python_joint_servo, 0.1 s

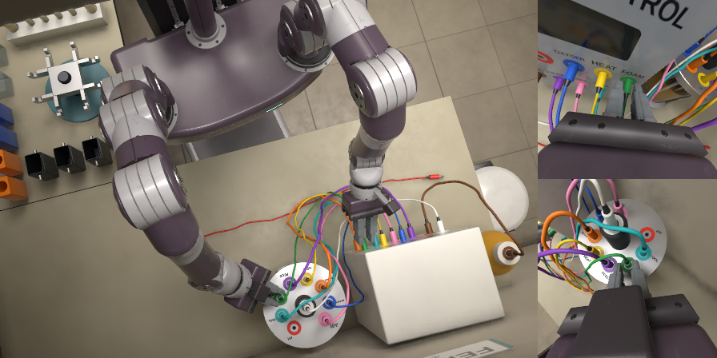R joints 1 37 7 116 113 27 -150, 530 -103 245, 49 41 -77, 65 -76 0, 18. L joints 2 17 53 103 -22 -45 -165, 500 144 202, 74 -24 -63, -17 -97 17, 18. Torso joints 795. Base. Camera 438 -78 1343, -13 6 -99, 41 91 0
right.servo_j([0.018, 0.638, 0.113, 2.023, 1.973, 0.477, -2.611])
right.gripper.move(0.018)
left.servo_j([0.033, 0.305, 0.929, 1.799, -0.384, -0.788, -2.872])
left.gripper.move(0.018)
torso.move(0.795)
base.move(0.000, 0.000, 0.000)

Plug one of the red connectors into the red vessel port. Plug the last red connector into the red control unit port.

right.servo_j([0.059, 0.535, 0.066, 2.130, 1.771, 0.448, -2.476])
right.gripper.move(0.027)
left.servo_j([0.086, 0.190, 0.937, 1.926, -0.428, -0.806, -2.844])
left.gripper.move(0.027)
